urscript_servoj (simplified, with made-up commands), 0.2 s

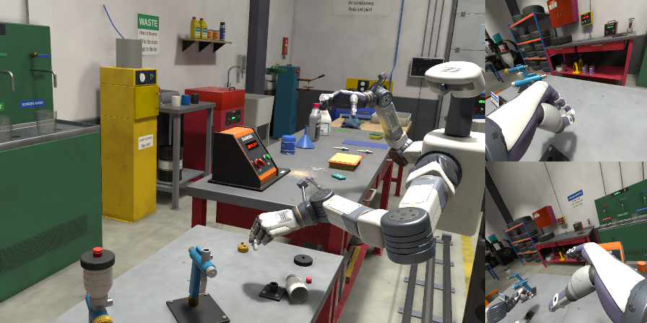R joints 66 50 -24 126 85 -58 74, 451 -77 470, -1 90 -43, 94 16 31, 96, tips 15 -12 123, 21 106 124, 4 106 125, -13 107 122, -28 104 102. L joints -38 81 22 135 11 -71 121, 478 433 136, 56 -5 -83, -51 -81 -30, 1, tips 15 -33 125, 16 -55 126, 6 -45 63, -10 -43 56, -22 -42 51. Torso joints 609. Base. Camera -90 1501 654, 49 -84 -24, -86 -51 5
right: servoj([1.1470, 0.8647, -0.4221, 2.2013, 1.4798, -1.0120, 1.2984])
right: rq_move(0)
right: set_thumb([0.015, -0.012, 0.123])
right: set_index([0.021, 0.106, 0.124])
right: set_middle([0.004, 0.106, 0.125])
right: set_ring([-0.013, 0.107, 0.122])
right: set_little([-0.028, 0.104, 0.102])
left: servoj([-0.6697, 1.4206, 0.3794, 2.3558, 0.1974, -1.2463, 2.1036])
left: rq_move(251)
left: set_thumb([0.015, -0.033, 0.125])
left: set_index([0.016, -0.055, 0.126])
left: set_middle([0.006, -0.045, 0.063])
left: set_ring([-0.010, -0.043, 0.056])
left: set_little([-0.022, -0.042, 0.051])
set_torso([0.609])
set_base([0.000, 0.000, 0.0000])

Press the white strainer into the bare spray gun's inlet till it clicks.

right: servoj([1.1477, 0.8645, -0.4227, 2.2020, 1.4786, -1.0123, 1.2996])
left: servoj([-0.6500, 1.3206, 0.4046, 2.3612, 0.1220, -1.3244, 2.1506])
left: rq_move(255)
left: set_thumb([0.017, -0.053, 0.118])
left: set_index([0.020, -0.035, 0.117])
left: set_ring([-0.010, -0.042, 0.056])
left: set_little([-0.021, -0.042, 0.051])
